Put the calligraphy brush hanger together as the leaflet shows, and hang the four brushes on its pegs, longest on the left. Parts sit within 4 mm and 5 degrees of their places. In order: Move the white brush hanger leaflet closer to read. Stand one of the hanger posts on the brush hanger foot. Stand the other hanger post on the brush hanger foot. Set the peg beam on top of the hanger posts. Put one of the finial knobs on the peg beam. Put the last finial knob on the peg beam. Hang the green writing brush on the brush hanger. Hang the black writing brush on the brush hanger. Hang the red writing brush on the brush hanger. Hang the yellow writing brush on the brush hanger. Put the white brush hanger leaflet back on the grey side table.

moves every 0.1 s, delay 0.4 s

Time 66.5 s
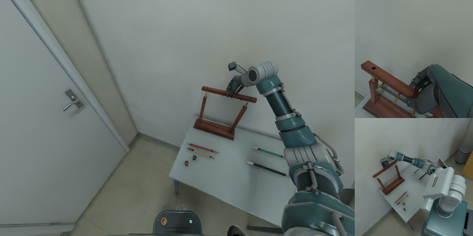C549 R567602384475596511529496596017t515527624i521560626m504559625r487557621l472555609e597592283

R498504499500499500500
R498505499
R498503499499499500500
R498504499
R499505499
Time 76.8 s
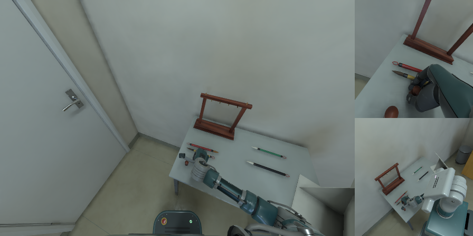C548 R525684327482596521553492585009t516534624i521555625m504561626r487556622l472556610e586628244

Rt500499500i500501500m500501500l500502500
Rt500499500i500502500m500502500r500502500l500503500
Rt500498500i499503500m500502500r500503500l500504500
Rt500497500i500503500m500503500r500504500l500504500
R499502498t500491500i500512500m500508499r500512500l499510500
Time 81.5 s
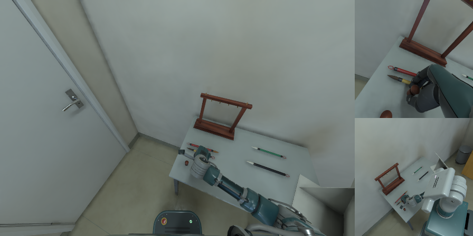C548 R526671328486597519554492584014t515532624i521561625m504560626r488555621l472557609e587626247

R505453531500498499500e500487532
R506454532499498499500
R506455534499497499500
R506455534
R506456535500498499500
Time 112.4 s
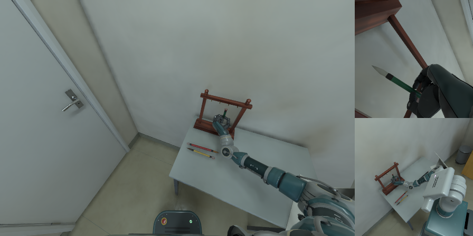C549 R568635371551471581415500553001t518534606i518557608m507544566r490542559l478541554e604607257

R498498495490497508500
R499498497492497506500
R500500501495498504500
R501500505497499502500
R501501504
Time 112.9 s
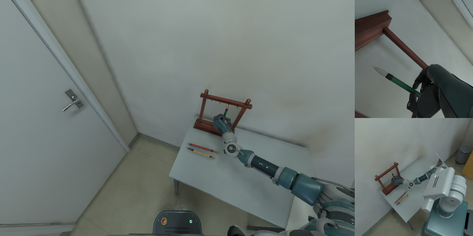C548 R567635370549496587413499549001t518534606i518557608m507544566r490542559l478541554e609600254

hold
hold
hold
R499499500501497500500
R500500502500494501500
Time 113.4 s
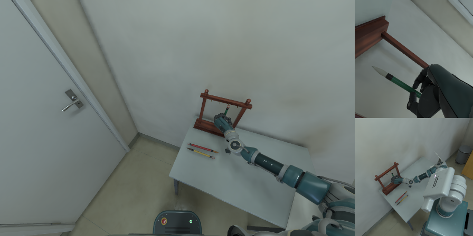C549 R568636371547503588412498547001t518534606i518557608m507544566r490542559l478541554e610599254

R502502506500495501500
R504502509
R503502510500499500500
R502502509
R501503505
R500504501
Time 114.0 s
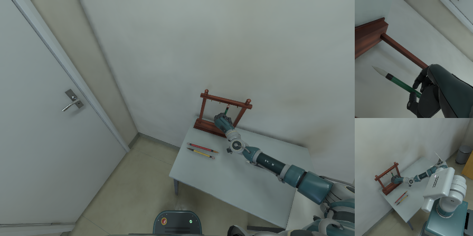C548 R569637374542503591409497542001t518534606i518557608m507544566r490542559l478541554e609599255

R499503499
hold
hold
hold
hold
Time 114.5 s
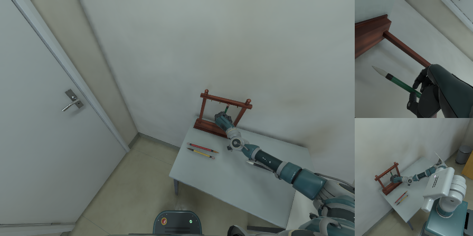C549 R570639377541503591409497541001t517534606i518557608m507544566r490542559l478541554e608600257

hold
R499500499
hold
hold
hold
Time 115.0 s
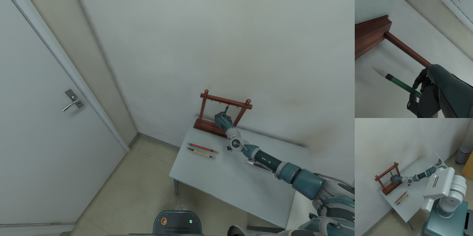C549 R570639377541503591409497541001t517534606i518557608m507544566r490542559l478541554e608600257

Ri500498499
Rt500501500i500499500
Rt500499500i500501500
Rt500498500i500502500
Rt500497501i500503500
R499499499t500495501i499507500m500500502r500500502l500500502
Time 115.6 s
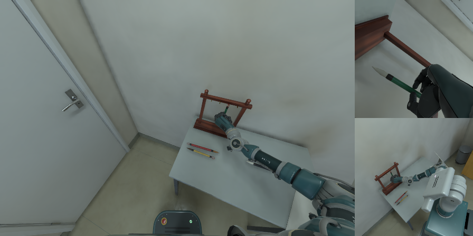C549 R570639377541503591409497541001t517534606i518557608m507544566r490542559l478541554e608600257

Rt500497500m500500505r500499505
Rm500500506
Rm500500505r500498503l500500502
Rm500500503r500500502
Rr500500502
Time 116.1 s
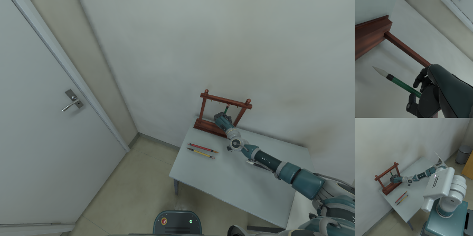C549 R570639377541503591409497541009t517529607i518563608m507544568r490542561l478541555e608600257

Rr500500502l500500501
Rm500500501
Rl500499501
Rl501498502
R497499496
R494499489
R491498482500501501500e505495493
R489497476499503503500
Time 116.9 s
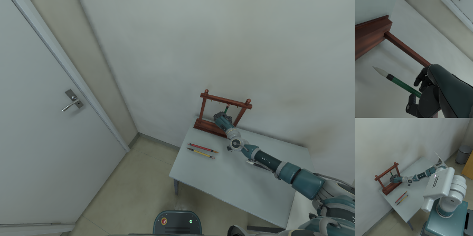C549 R570639377541503591409497541010t517529607i518564608m507543574r490540566l478540558e608600257

R491498473498506505500t500497500i500503500
R497501472496510508500
R505503473495514509500
R511505476494515510500
R515506478495516510500
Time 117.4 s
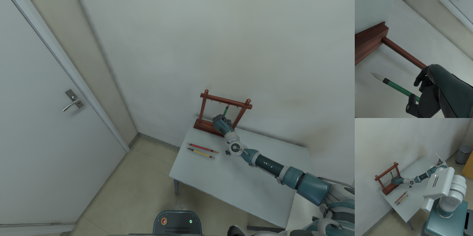C549 R567639368545507589411494545010t517529607i518565608m507543574r490540566l479539559e610599253

R519507480495517510500
R520509482495517510500
R522510483495517510500
R523511483496517510500
R524511483496517509500e502497497
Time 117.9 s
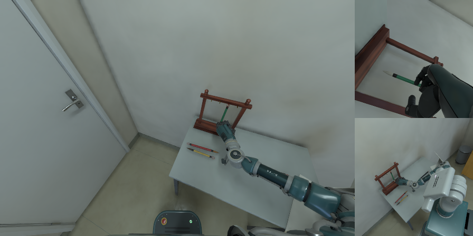C548 R574643355564525573428484568014t517526607i517567608m507543574r490540566l479539559e612598247

R525512484496517509500
R526513484497517510500
R527513483497517511500
R528513482497517511500
R529513481497516511500
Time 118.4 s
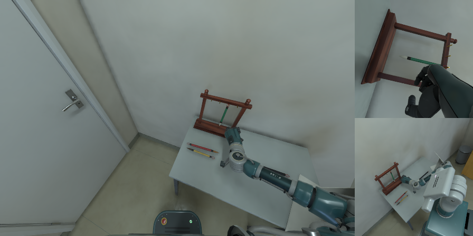C548 R587650346576543548455480587014t517526607i517567608m507543574r490540566l479539559e613597245

R530514480497516511500
R531513479497515512500
R532513477498515513500
R532513476498514514500
R532513475498513515500
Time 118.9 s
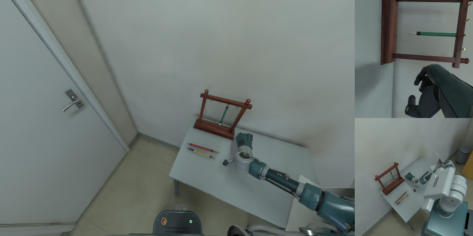C548 R603659336576561523487480597014t517526607i517567608m507543574r490540566l479539559e615595241

R533513474498512515500
R534514472499511516500
R533514473499509517500
R530516474499508517500
R525518478499508516500
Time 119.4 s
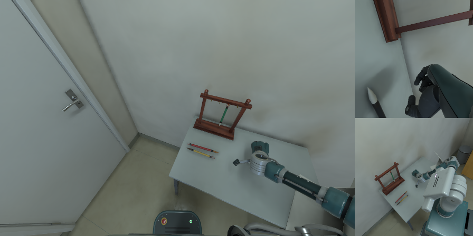C548 R620667322560580502516485597014t517526607i517567608m507543574r490540566l479539559e619583236

R517520483499507513500
R511520489499505510500
R504518495499503505500
R500513498499502502500
R498506499
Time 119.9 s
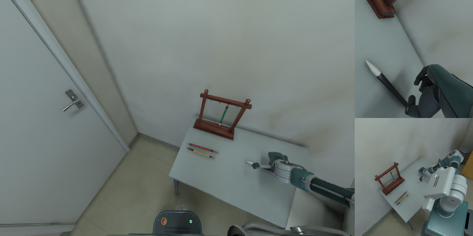C548 R633677310534594494534494594014t517526607i518567608m507543574r490540566l479539559e622572234

hold
hold
hold
hold
R500499500
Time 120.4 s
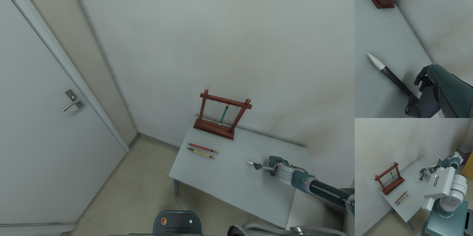C548 R634683309529595492538497593014t517526607i518567608m507543574r490540566l479539559e621576234

hold
hold
R499499499
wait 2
R499502499
R498505499
R498510499
R498514500
R499513500
R498509499e498507503
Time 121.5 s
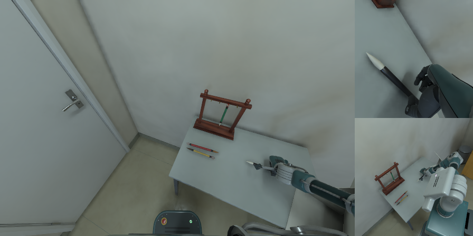C548 R634684309529595492538497593014t517526607i518567608m507543574r490540566l479539559e621577234

R499504499e499503503
hold
hold
Rt500502500i500498500
Rt500505500i500495500
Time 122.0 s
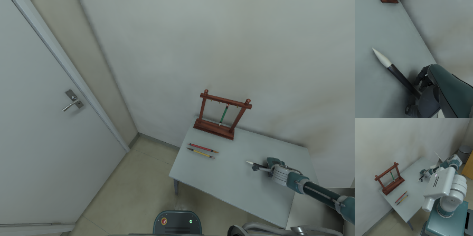C548 R634690309529595492537497593014t517526607i518567608m507543574r490540566l479539559e620582235

Ri500495500
Ri500495500
Ri501495500
Rt501502500i501495500
Ri501495500
Rt500501500i500499500
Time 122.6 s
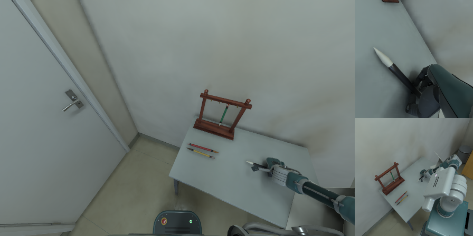C548 R634690309529595492538497593008t517531607i518563608m507543574r490540566l479539559e620583234

R499500499t500501498i500498498m500500499r500500499
Rt500504497i500496497m500500497r500500497l500500498
Rt500505497i501494497
Rm500500497r500500497l501500497
Rt500503499m500500497r500500497
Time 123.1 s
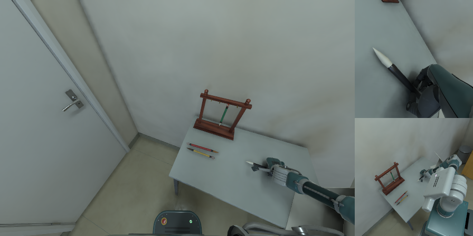C548 R634690310529595492538497593004t518532607i518559608m507543574r490540566l479539559e620582234

Rt500501500i500497499m500500497l501501498
Rm500500497r500500497l500500498
Rm500500497r499501498l500501498
R499493499
R499486499500499499500
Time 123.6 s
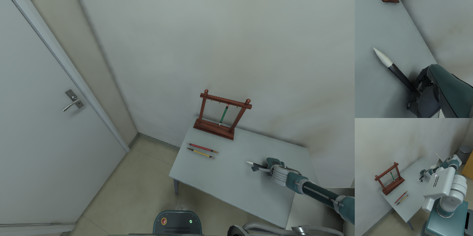C548 R634690309529595492538497593003t518533606i518558608m507544569r491540562l479539556e620583234

R497479502501497496500
R494476506502494493500
R488474514503491490500
R482473523502488488500
R476475529501487487500
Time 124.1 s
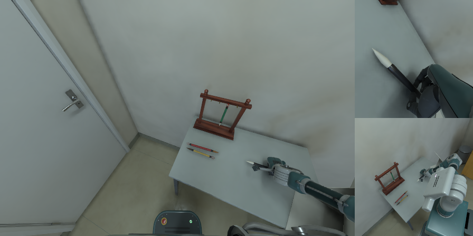C548 R634685310531595493536495593003t518533606i518558608m507544566r490541560l479540554e621578234

R473478531501486487500
R470481530502486487500
R469481529503486487500i501496498m500500501
R467483527503486487500m500501500r500501499
R467484525503486487500
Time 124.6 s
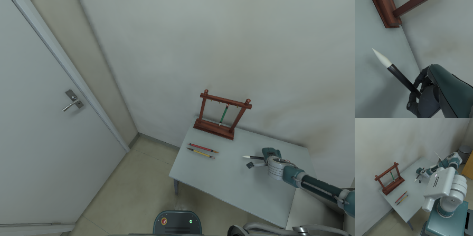C548 R625672322551586504513487598003t518533606i518558608m507544566r490541560l479540554e621579236

R465486523504486487500
R465487521505486487500
R465487519505487488500
R466487518506487488500e493514509
R466487517506486487500
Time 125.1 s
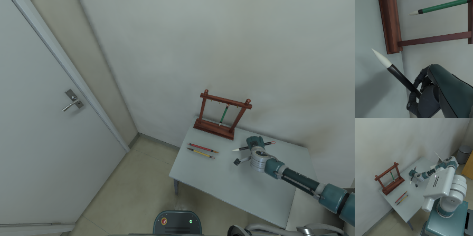C548 R609663338566571524485482597003t518533607i519558608m507544566r490542559l479540554e617589239

R465488515506486487500
R465488514507487488500
R465488513508487488500
R466488512508487488500
R466489512508488488500t500502499
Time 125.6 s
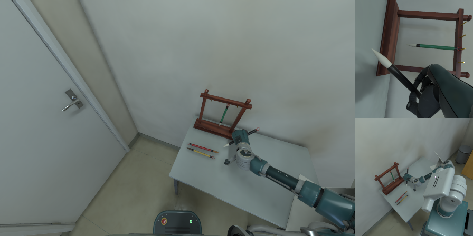C548 R592655348572551547457480588003t518533607i519558608m507544566r490542559l479540554e613597244

R466489512508488488500t500501499
R466489512509488488500e491509510
R467489511509488488500t500502499
R467489512509488488500t500501499
R468490512510488488500
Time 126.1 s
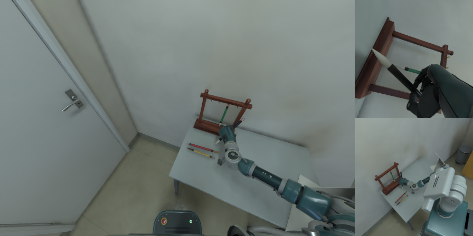C548 R574648356568527568435480573003t518533606i519558608m507544566r490542559l479540554e608605247

R468490513510488488500t500502499i501495498
R470490515510489488500t500503498m500500499r500501499l500501499
R472490517511489488500t500502499
R476492519511489488500i500496498
R481494521510490489500t499501499
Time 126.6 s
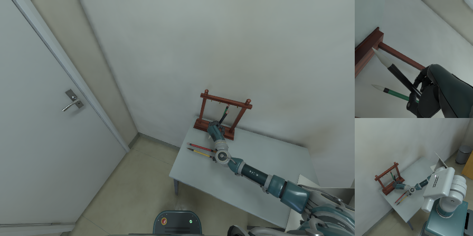C548 R557642364555500584417486554003t518533606i519558608m507544566r490542559l479540554e602610253

R488497522508491490500
R494499521506493492500m500500501r500499501
R500500517504495494500t500501499l500499501
R503501513
R503501507
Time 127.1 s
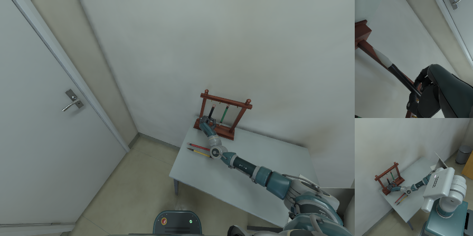C549 R545638375536474589407496537003t517533606i518558608m507544565r490542558l479541553e596613263

hold
R499499499
R499498499500500499500
hold
hold
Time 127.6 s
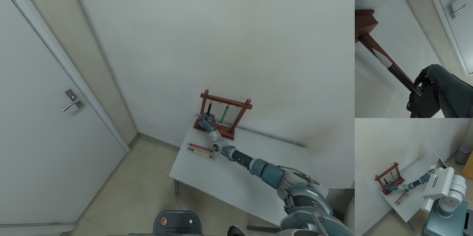C549 R546638381531469590405499532003t517533606i518558608m507544566r490541559l478540554e594611267

R501500502
R503500506
R504501508
R503502509
R503503508
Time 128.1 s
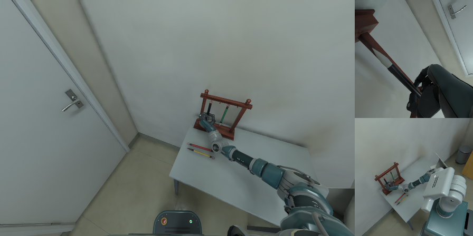C549 R546638381531469590405500532003t517533606i518558608m507544566r490541559l478540554e595611268

R502502507
R501503504
R500504501
R499503499
hold
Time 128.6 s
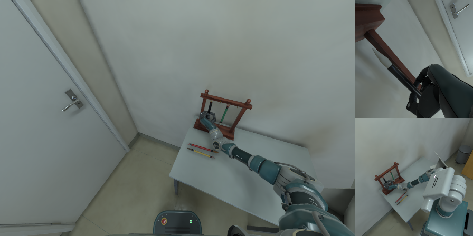C549 R548639386531469590405500532003t517533606i518558608m507544566r490541559l478540554e593611271

R499499499
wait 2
R499499499500498501500
R499499499500495501500
R500499499501493501500
R500499500501493500500
